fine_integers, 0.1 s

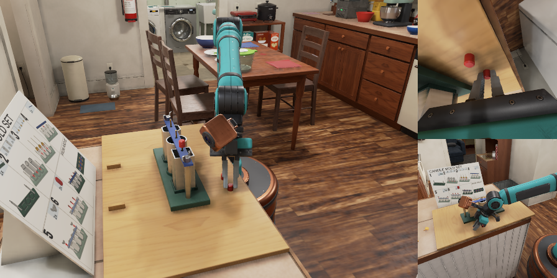R 810 -37 30, 53 -2 -85, 5 100 0, 15. Base. Camera 1549 -106 537, -89 1 -45, 2 100 -1
81009,-3693,2972,610,25790,-170,1481,0,0,0

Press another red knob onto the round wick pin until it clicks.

80854,-3993,4601,722,25750,-202,0,15,2,0
